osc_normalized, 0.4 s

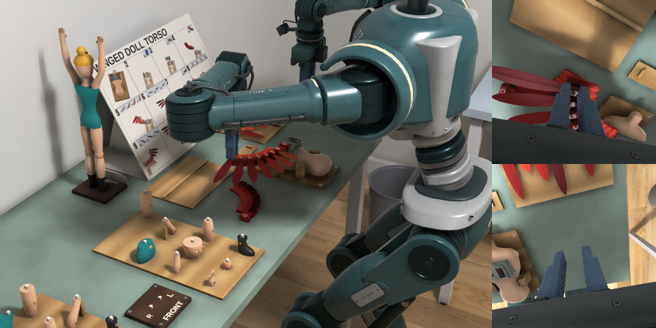R 334 -187 139, 0 0 -100, 0 -100 0, 22. L 372 134 95, 1 0 -100, 21 -98 0, 11. Base. Camera -338 1396 909, 41 -76 -50, -88 -47 1

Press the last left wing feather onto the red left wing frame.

[0.000, 0.000, 0.000, 0.000, 0.000, 0.000, 0.61, 0.001, 0.002, -0.079, 0.000, 0.000, 0.000, 0.89, 0.000, 0.000, 0.000]
